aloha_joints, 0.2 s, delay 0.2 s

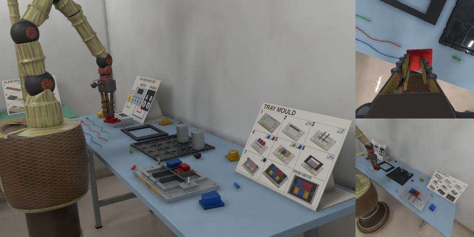R joints -27 -8 38 118 3 31 -4, 359 178 970, 0 3 -100, 48 -88 -3, 26. Torso joints 252. Base. Camera -10 -1777 1376, 35 91 -23, 93 -37 -7
[-0.473, -0.148, 0.665, 2.068, 0.055, 0.544, -0.070, 0.20, 0.252, 0.000, 0.000, 0.000]

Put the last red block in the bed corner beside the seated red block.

[-0.147, -0.165, 0.666, 2.095, 0.009, 0.543, 0.044, 0.12, 0.252, 0.000, 0.000, 0.000]
